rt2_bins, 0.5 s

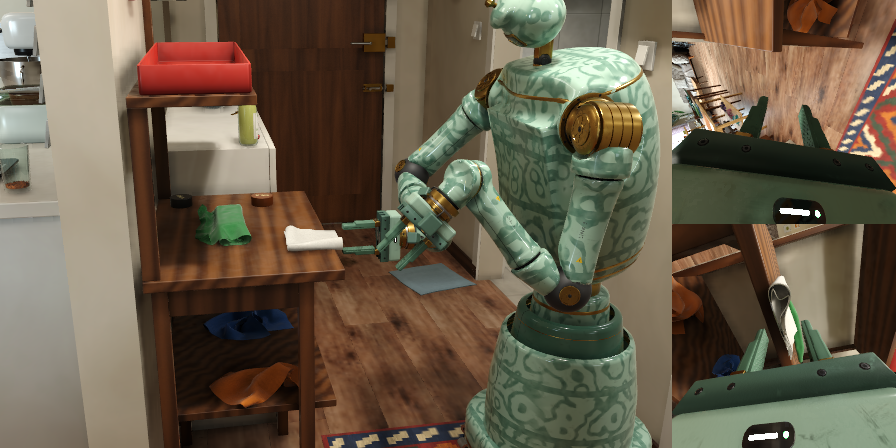R 533 -73 784, 100 1 0, 0 -1 100, 47. L 492 161 828, 71 0 -70, -69 17 -70, 44. Base. Camera 848 1419 1324, -18 -93 -31, -98 19 0

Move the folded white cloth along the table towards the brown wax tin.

0 138 128 129 128 128 128 168 128 128 128 128 128 128 153 128 128 128
